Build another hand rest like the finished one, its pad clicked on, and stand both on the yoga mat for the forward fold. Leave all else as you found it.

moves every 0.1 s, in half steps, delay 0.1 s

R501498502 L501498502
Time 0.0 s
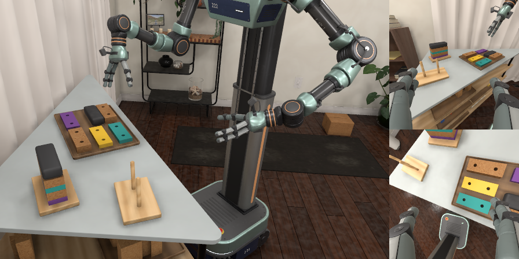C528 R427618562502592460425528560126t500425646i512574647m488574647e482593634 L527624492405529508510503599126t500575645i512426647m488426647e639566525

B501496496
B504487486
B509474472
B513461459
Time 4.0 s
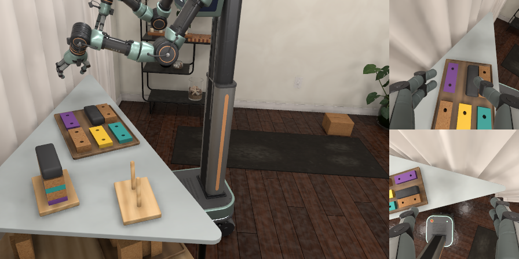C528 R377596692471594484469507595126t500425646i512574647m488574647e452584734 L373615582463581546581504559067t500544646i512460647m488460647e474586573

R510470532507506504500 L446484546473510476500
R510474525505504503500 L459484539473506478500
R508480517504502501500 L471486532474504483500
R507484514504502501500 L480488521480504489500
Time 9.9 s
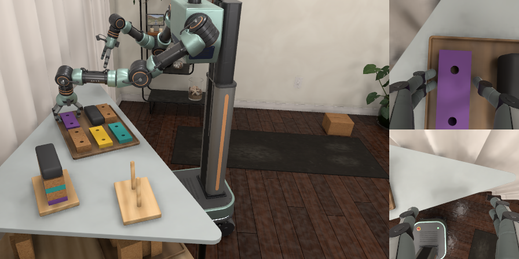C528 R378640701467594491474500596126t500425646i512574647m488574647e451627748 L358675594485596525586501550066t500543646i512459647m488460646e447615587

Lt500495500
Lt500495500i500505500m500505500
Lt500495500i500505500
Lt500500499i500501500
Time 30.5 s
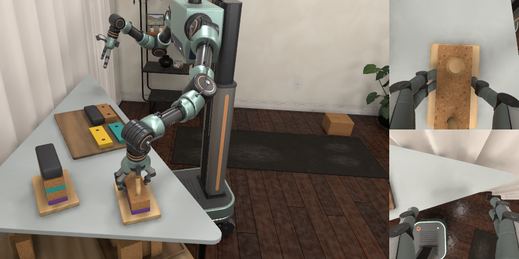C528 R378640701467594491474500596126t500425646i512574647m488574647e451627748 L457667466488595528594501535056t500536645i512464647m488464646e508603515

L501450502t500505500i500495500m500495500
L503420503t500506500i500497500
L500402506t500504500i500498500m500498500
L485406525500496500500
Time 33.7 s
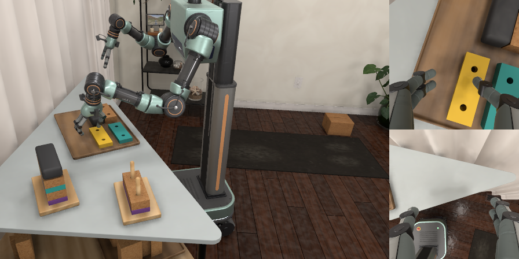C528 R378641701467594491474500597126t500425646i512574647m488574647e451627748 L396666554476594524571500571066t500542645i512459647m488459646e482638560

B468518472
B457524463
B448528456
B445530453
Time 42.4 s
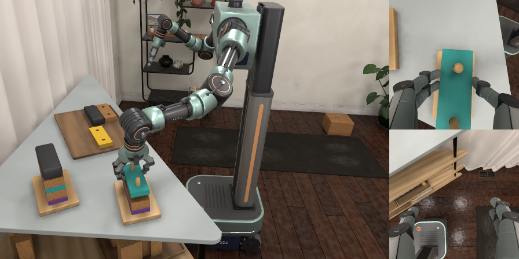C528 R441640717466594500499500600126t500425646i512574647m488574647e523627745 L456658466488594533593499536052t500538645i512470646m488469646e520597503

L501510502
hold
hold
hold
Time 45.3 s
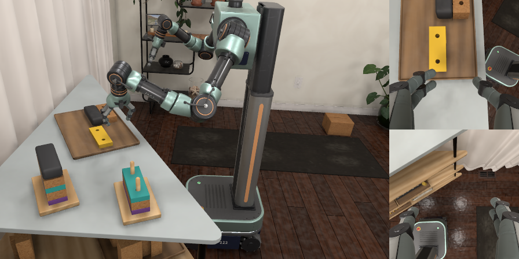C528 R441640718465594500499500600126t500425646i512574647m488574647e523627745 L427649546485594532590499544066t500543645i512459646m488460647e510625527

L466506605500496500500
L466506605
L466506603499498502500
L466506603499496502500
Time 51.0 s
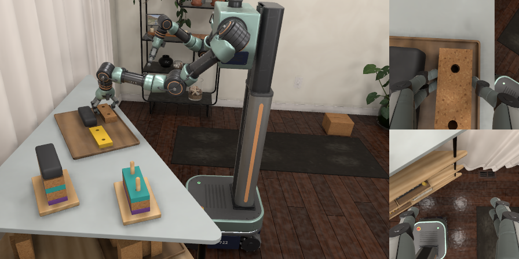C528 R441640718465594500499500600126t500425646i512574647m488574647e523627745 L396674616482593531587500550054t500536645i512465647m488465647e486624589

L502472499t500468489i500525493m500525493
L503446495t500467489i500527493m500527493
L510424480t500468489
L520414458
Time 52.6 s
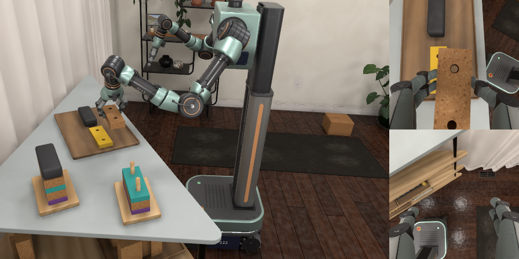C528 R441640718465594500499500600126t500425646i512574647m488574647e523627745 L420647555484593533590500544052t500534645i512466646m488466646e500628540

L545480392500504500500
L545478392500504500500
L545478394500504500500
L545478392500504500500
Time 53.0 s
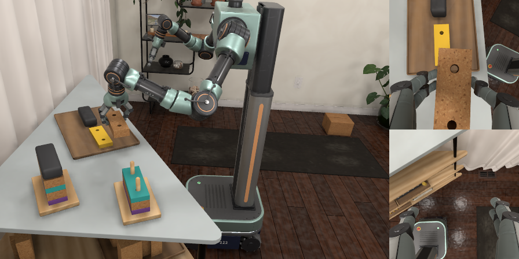C528 R441640718465594500499500600126t500425646i512574647m488574647e523627745 L430643532485593533591500541052t500534645i512466646m488466646e511618519

L545480394500504500500
L545480392498504499500
L545482392498504499500
L545486394500504500500
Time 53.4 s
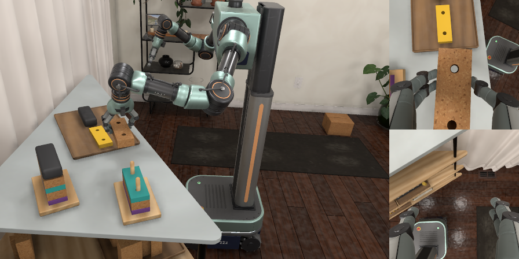C528 R441640718465594500499500600126t500425646i512574647m488574647e523627745 L438640510486593533592500538052t500534645i512466646m488466646e522603505

L547492393500504500500
L547496395
L546500396498502499500
L545502394498502499500
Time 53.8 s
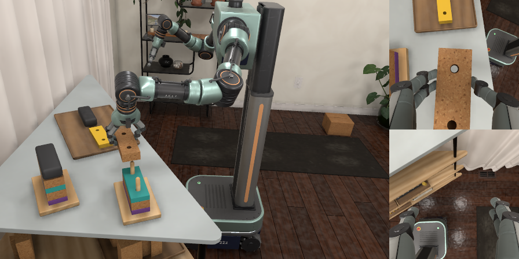C528 R441640718465594500499500600126t500425646i512574647m488574647e523627745 L448639487487593534593500536052t500534645i512466646m488466646e528592499

L540506405
L533512424500502500500
L524514448
L517514469
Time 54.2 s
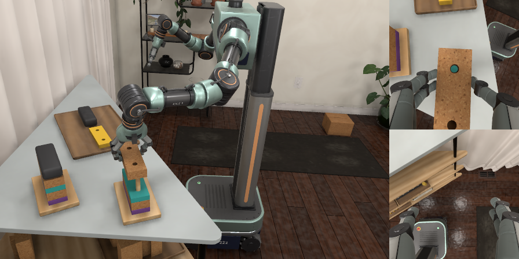C528 R441640717465594500499500600126t500425646i512574647m488574647e523627745 L455641469487593535594500535052t500534645i512466646m488466646e524591499

L509506488
L504500499
hold
hold
hold
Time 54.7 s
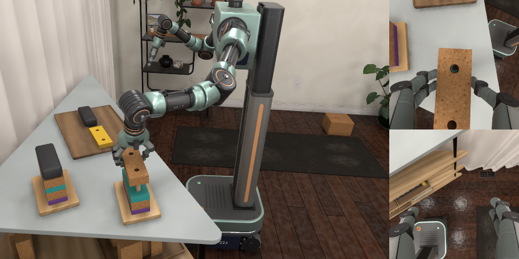C528 R441640718465594500499500600126t500425646i512574647m488574647e523627745 L457642466488593534594500535052t500534645i512466646m488466646e522592500

hold
L503496505
hold
hold
hold
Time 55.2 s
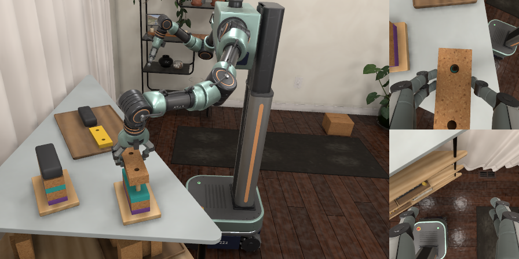C528 R441640718465594500499500600126t500425646i512574647m488574647e523627745 L457642466488593534594500535052t500534645i512466646m488466646e522592500

hold
L503498505
L504502507
L505504505
L503506503
L501508502
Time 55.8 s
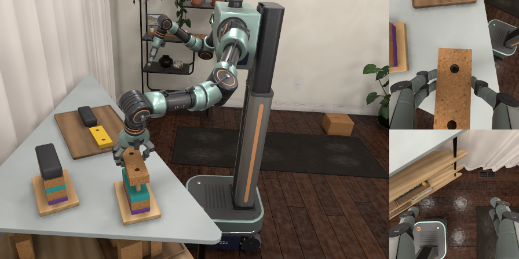C528 R441640718465594500499500600126t500425646i512574647m488574647e523627745 L457643467488593534594500535052t500534645i512466646m488466646e524592500

L501510502
hold
hold
hold
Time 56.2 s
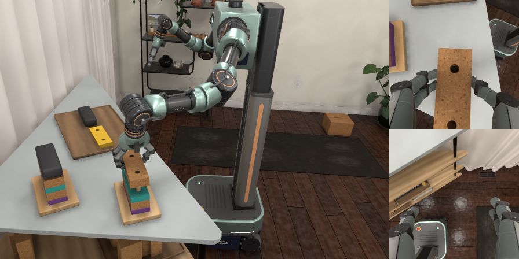C528 R441640718465594500499500600126t500425646i512574647m488574647e523627745 L457645467488593534594500535052t500534645i512466646m488466646e523593500

L501512502
L501526502
L501534502
L504534501498500499500
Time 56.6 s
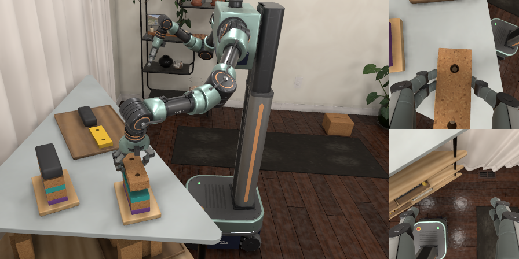C528 R441640718465594500499500600126t500425646i512574647m488574647e523627745 L457649467488593534594500535052t500534645i512466646m488466646e523594501

L501528502
L501518502
L502508501
hold
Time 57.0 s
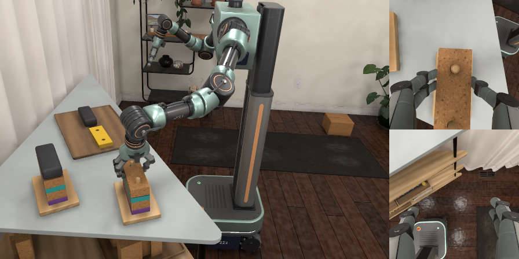C528 R441640718465594500499500600126t500425646i512574647m488574647e523627745 L457655467488593534594500535052t500534645i512466646m488466646e522596502

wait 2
Lt500483496i500514497m500514497
L501498502t500501500i500501500m500501500
Lt500501500i500499500m500499500
L503494503t500502500i500497500m500497500
L503472503t500502500i500496500m500496500
L500450508t500505500i500495500m500495500
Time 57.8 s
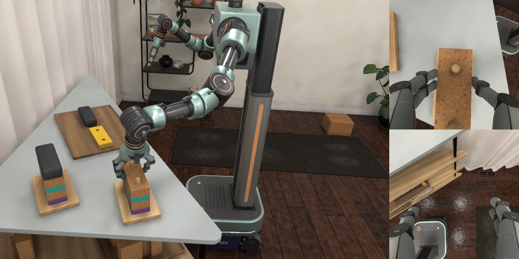C528 R441640718465594500499500600126t500425646i512574647m488574647e523627745 L457655467488593534594500535057t500537645i512464646m488464647e522597502

L485438531
L469446560500498500500
L451468582
L442492594500496500500
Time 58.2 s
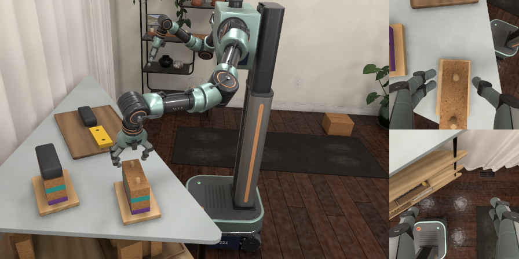C528 R441640717465594500499500600126t500425646i512574647m488574647e523627745 L453645472488594533594500535065t500542645i512459646m488459647e525593500

L436506599
L437506595
L437506597502496501500
L436506599
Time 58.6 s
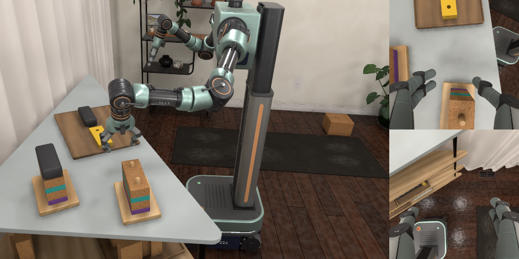C528 R441640718466594500499500600126t500425646i512574647m488574647e523628745 L440645492487594533593500537066t500542645i512459646m488459646e520601504

L439506597
L441506598499498502500
L441506598
L443506597500496500500
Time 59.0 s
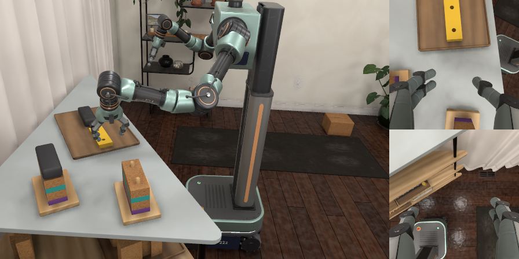C528 R441640718465594500499500600126t500425646i512574647m488574647e523627745 L427647512486594533592500539066t500542645i512459646m488459646e509611515

L443506599
L443506599500498500500
L445506599498498499500
L445504599
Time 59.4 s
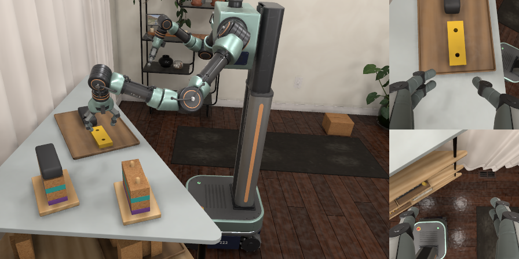C528 R441640718465594500499500600126t500425646i512574647m488574647e523627745 L414648532486594532591499541066t500542645i512459646m488459646e497618529

L446504600499498502500
L449506598499496502500
L450506601
L450504603500498500500
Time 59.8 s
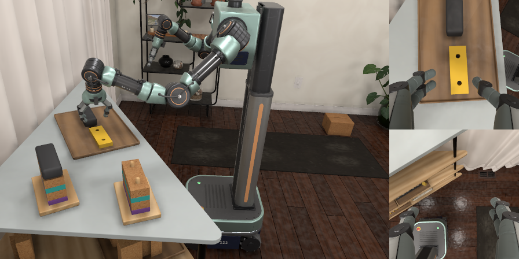C528 R441640718465594500499500600126t500425646i512574647m488574647e523627745 L403650553486594531591500542066t500542645i512459646m488459646e486619546

L451504605500498500500
L452506603
L456506602499498502500
L460506603499496502500
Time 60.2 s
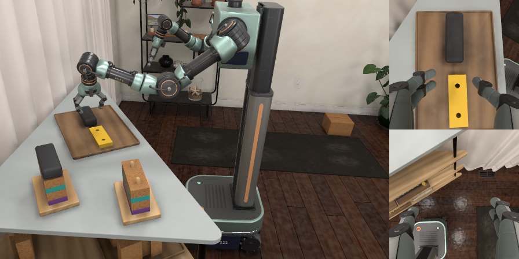C528 R441640718465594500499500600126t500425646i512574647m488574647e523627745 L392651575485594531590500544066t500542645i512459646m488459646e477616563

L460510595
L465514578500498500500
L473528555
L482540535
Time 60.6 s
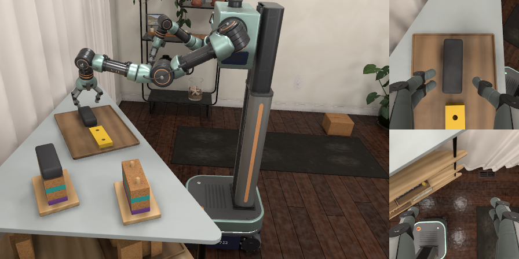C528 R441640718465594500499500600126t500425646i512574647m488574647e523627745 L383654594485594531589500545066t500542645i512459646m488459646e471607576

L491542516
L499532504
L502518499
hold
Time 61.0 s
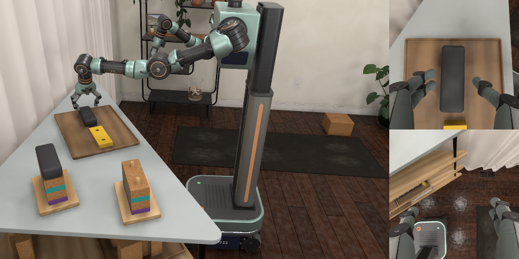C528 R441640718465594500499500600126t500425646i512574647m488574647e523627745 L380662599485594530589500545066t500542645i512459646m488459646e468602578

L502498499
hold
hold
hold
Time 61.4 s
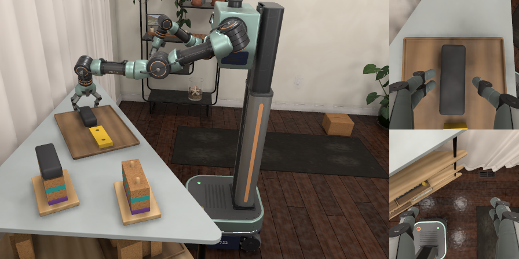C528 R441640718466594500499500600126t500425646i512574647m488574647e523627745 L379663600485594531589500545066t500542645i512459646m488459646e468601578

hold
L507498498
L507498496
hold
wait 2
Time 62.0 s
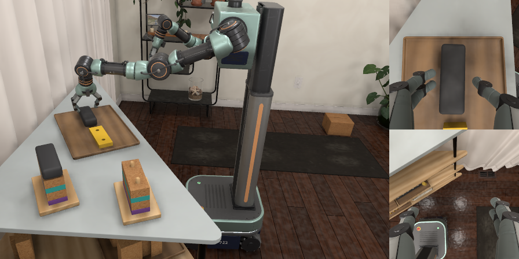C528 R441640718465594500499500600126t500425646i512574647m488574647e523627745 L380663599485594531589500545066t500542645i512459646m488459646e469603578

R502502499 L502502499
R502516499e497520495 L502514499e498516499
R502532499e497538497 L505530497e500536500
R502540501e497546497 L505542497500498500500e500546500
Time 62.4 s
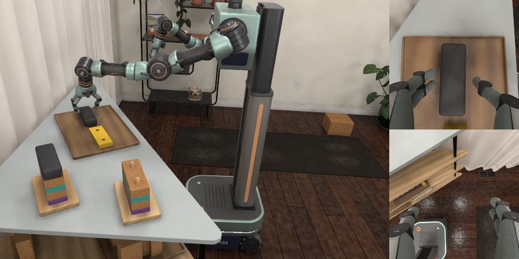C528 R441643718465594500499500600126t500425646i512574647m488574647e523629745 L380666599484594531589500545066t500542645i512459646m488459646e469603578

R502534501e497540497 L502534499e498536499
R502522499e497528497 L502520499e498520499
hold
hold
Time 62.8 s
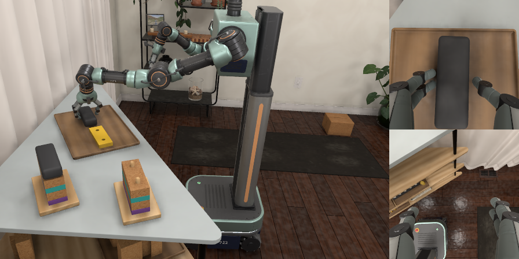C528 R441650718465594500499500600126t500425646i512574647m488574647e523636745 L380672599484594530589500546066t500542645i512459646m488459646e469612578

hold
R502498501
R502498501
Lt500495500i500505500m500505500
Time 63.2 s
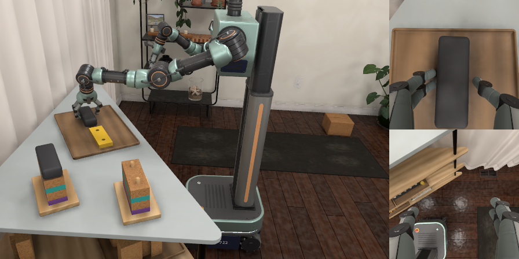C528 R441649718465594500499500600126t500425646i512574647m488574647e523636745 L380672599484594530589500546066t500542645i512459646m488459646e469612578

hold
Lt500495500i500505500m500505500
L504498499t500495500i500505500m500505500
Lt500495500i500505500m500505500
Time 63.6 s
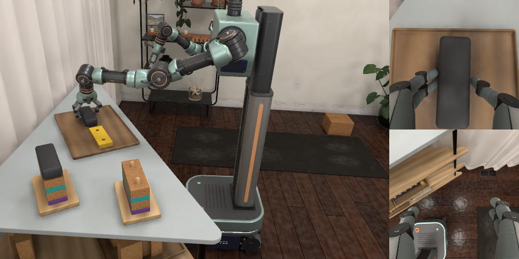C528 R441649718465594500499500600126t500425646i512574647m488574647e523636745 L380672599484594530589500546056t500537645i512464647m488464647e469612578

Lt500499500i500501500m500501500
Lt500485497i500512498m500512498
Lt500469490i500523494m500523494
Lt500459483i500532490m500532490
Lt500461484
L504484499t500460483i500533490m500533490
L504460499
L506436493
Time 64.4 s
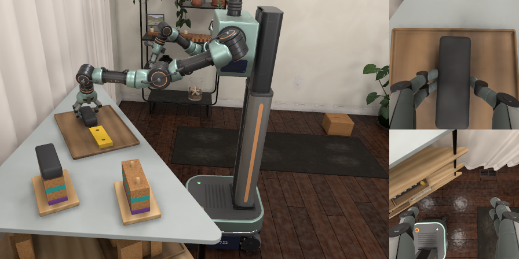C528 R441650718466594500499500600126t500425646i512574647m488574647e523636745 L380672599484594530589500546051t500534645i512465646m488466646e469612578

L513420481500502500500
L524426457
L534448428500502500500
L542468406
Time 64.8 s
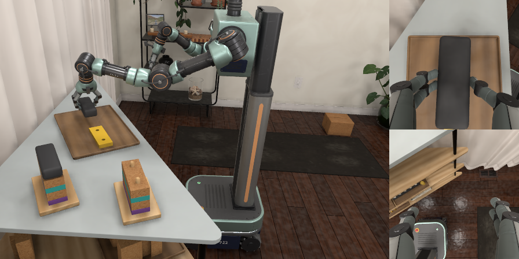C528 R441650718465594500499500600126t500425646i512574647m488574647e523636745 L382658595484594530589500546051t500534645i512465646m488466646e470615576

L542478395502504501500
L545480394
L547480395501504498500
L549480395
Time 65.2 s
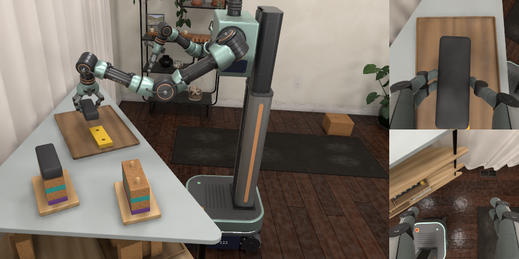C528 R441649718466594500499500600126t500425646i512574647m488574647e523636745 L391652575484594531590500544051t500534645i512465646m488466646e476622563

L550480397500504500500
L553480396
L555480395500504500500
L554480399
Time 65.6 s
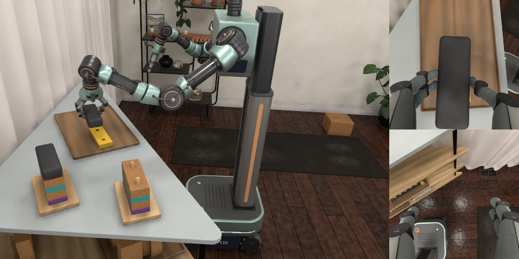C528 R441650718466594500499500600126t500425646i512574647m488574647e523636745 L401649553485594531591500542051t500534645i512465646m488466646e482624546

L558480398
L558478398500502500500
L560478400500504500500
L559478402500504500500
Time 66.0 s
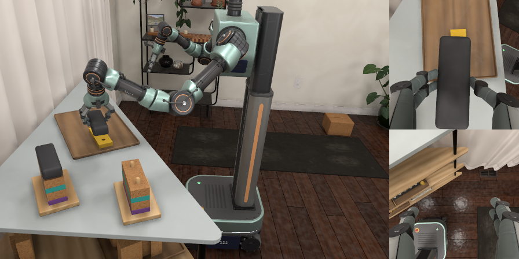C528 R441649718465594500499500600126t500425646i512574647m488574647e523636745 L412645531486594532592500540051t500534645i512465646m488466646e492621529

L561480404500504500500
L563480405
L563478405498502499500
L566478402498504499500
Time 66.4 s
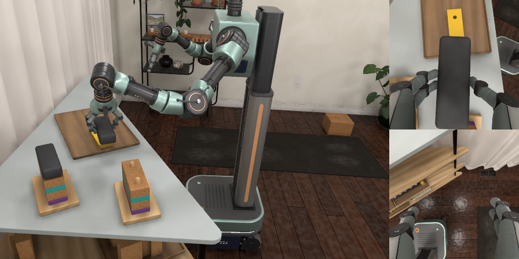C528 R441649718465594500499500600126t500425646i512574647m488574647e523636745 L424641511487594532593500538051t500534645i512465646m488466646e503615515

L567480404
L569482405500504500500
L568488408
L570492407
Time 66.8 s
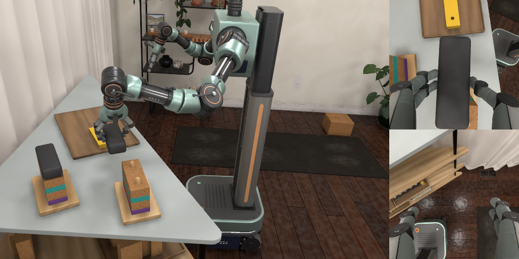C528 R441649718465594500499500600126t500425646i512574647m488574647e523636745 L438637491487594532593500535051t500534645i512465646m488466646e514606504

L572498408501502498500
L569504413
L559510418498502499500
L542514435
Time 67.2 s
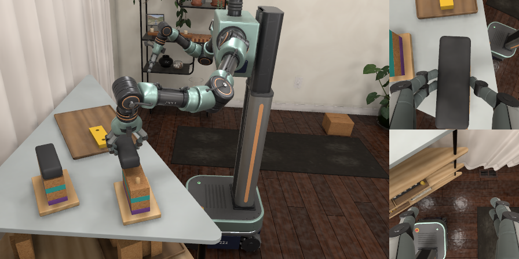C528 R441649718465594500499500600126t500425646i512574647m488574647e523636745 L452637471488594533594499534051t500534645i512465646m488466646e521598499

L528514456498502499500
L516508479
L508502492
hold
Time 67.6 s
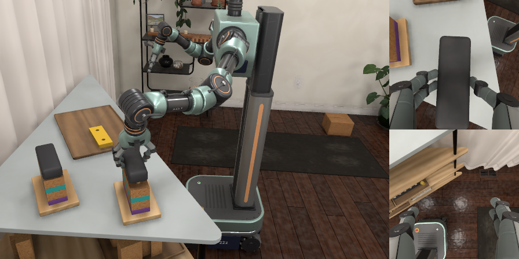C528 R441649718466594500499500600126t500425646i512574647m488574647e523636745 L458641461489594533594500533051t500534645i512465646m488466646e519596500

hold
L503496505
hold
hold
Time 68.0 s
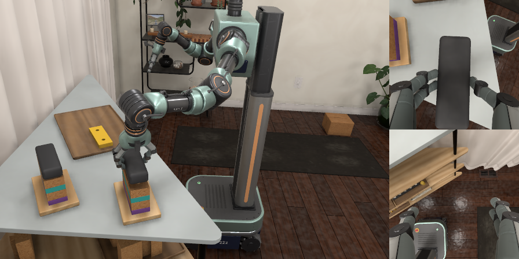C528 R441649718465594500499500600126t500425646i512574647m488574647e523636745 L459641460489594532594500533051t500534645i512465646m488466646e519596500

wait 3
L501496504
hold
L501496504
hold
hold
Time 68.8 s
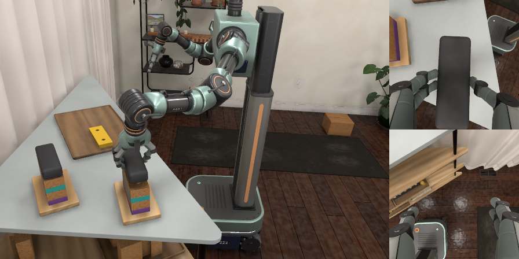C528 R441649718465594500499500600126t500425646i512574647m488574647e523636745 L458641461489594532594500533051t500534645i512465646m488466646e519596500

hold
L505498503501498502500
L507502504
L506504502
L504506501
